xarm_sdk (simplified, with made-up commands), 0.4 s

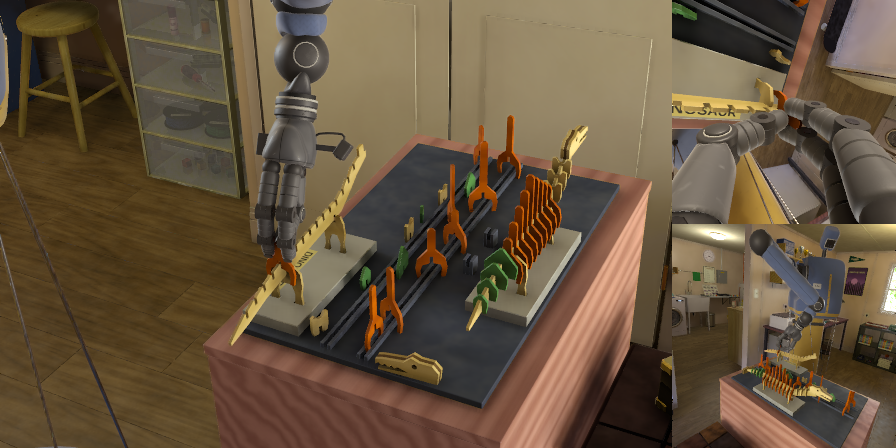R 507 -332 123, -29 -45 -85, -42 -74 53, 0, tips 0 -7 175, 15 9 179, -15 4 177. Base. Camera 284 -1552 927, 20 82 -53, 96 -27 -5
arm.set_servo_cartesian([506.6, -331.7, 123.2, 148.0, 1.4, -30.3])
arm.set_gripper_position(0)
arm.move_thumb(0.0, -6.8, 175.0)
arm.move_index(15.2, 9.3, 179.0)
arm.move_middle(-15.2, 3.5, 176.5)
base.move(0.0, 0.0, 0.0)

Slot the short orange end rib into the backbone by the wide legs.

arm.set_servo_cartesian([506.5, -331.7, 122.8, 148.0, 1.4, -30.3])
arm.set_gripper_position(140)
arm.move_thumb(0.0, -27.2, 175.8)
arm.move_index(15.2, 26.2, 177.9)
arm.move_middle(-15.2, 24.5, 177.1)
